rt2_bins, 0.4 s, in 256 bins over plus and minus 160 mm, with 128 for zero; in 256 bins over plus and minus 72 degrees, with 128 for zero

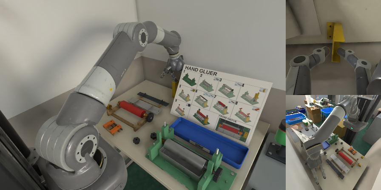R 810 207 974, 19 -5 -98, 6 100 -4, 16, tips 0 -21 176, 30 125 157, 0 19 178, -30 125 157. Base. Camera 21 -365 1518, 53 64 -55, 72 -68 -10

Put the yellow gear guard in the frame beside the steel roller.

0 128 128 128 128 128 128 249 128 133 128 128 128 128 128 122 129 128 128 128 128 128 128
